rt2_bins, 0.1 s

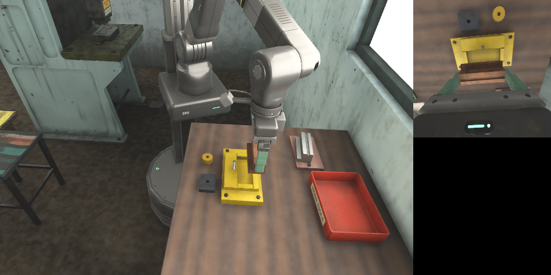R 617 7 107, -1 0 -100, -93 38 1, 98. Camera 1046 -267 568, -73 24 -65, 31 95 0

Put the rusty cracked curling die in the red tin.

0 140 142 129 127 127 130 50
